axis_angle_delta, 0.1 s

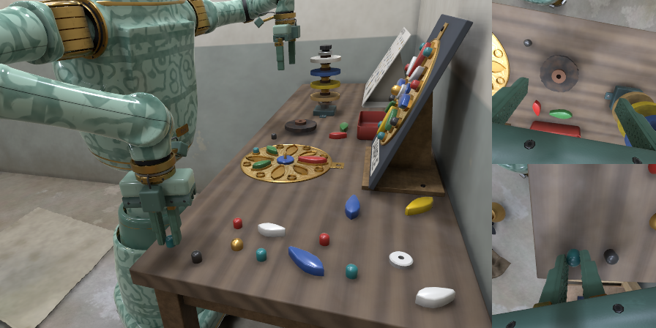R 360 -370 39, 0 0 -100, 94 34 0, 16. L 353 359 221, 1 0 -100, 0 100 0, 110. Base. Camera 709 -757 388, -40 82 -41, 91 40 -8

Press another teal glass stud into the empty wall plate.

right position: -0.1 3.1 2.7; rotation: -0.40 0.91 -0.05 0.2; gripper: 0.8
left position: 0.0 0.0 0.0
